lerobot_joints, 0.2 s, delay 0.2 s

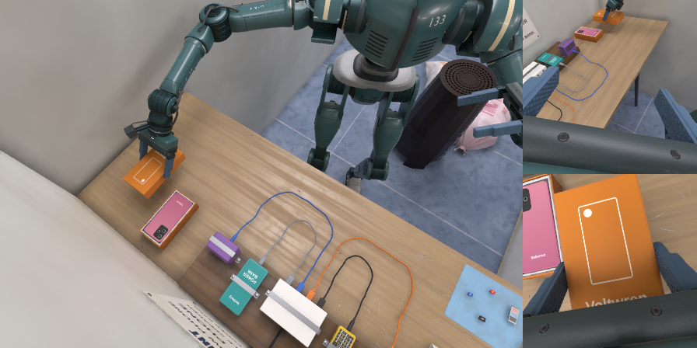R joints 72 78 -78 68 -101 50 17, 530 -648 95, 53 -22 -82, -40 -92 -1, 92. L joints 50 34 -4 118 -76 90 -35, 399 125 357, 15 -92 -37, -94 -2 -34, 110. Torso joints 423. Base. Camera 870 -206 891, -42 -13 -90, -21 98 -4
{"right_j1.pos": 72.4, "right_j2.pos": 78.3, "right_j3.pos": -78.0, "right_j4.pos": 68.3, "right_j5.pos": -100.6, "right_j6.pos": 49.6, "right_j7.pos": 17.2, "right_grip.pos": 84, "left_j1.pos": 49.5, "left_j2.pos": 34.0, "left_j3.pos": -4.1, "left_j4.pos": 118.1, "left_j5.pos": -75.9, "left_j6.pos": 89.7, "left_j7.pos": -35.5, "left_grip.pos": 100, "t1.pos": 423.2, "forward.pos": 0.0, "left.pos": 0.0, "turn_left.pos": 0.0}

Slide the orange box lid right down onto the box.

{"right_j1.pos": 71.9, "right_j2.pos": 76.5, "right_j3.pos": -77.4, "right_j4.pos": 63.0, "right_j5.pos": -98.1, "right_j6.pos": 48.4, "right_j7.pos": 12.5, "right_grip.pos": 82, "left_j1.pos": 49.5, "left_j2.pos": 34.0, "left_j3.pos": -4.1, "left_j4.pos": 118.1, "left_j5.pos": -75.8, "left_j6.pos": 89.8, "left_j7.pos": -35.5, "left_grip.pos": 100, "t1.pos": 423.2, "forward.pos": 0.1, "left.pos": 0.0, "turn_left.pos": 0.0}
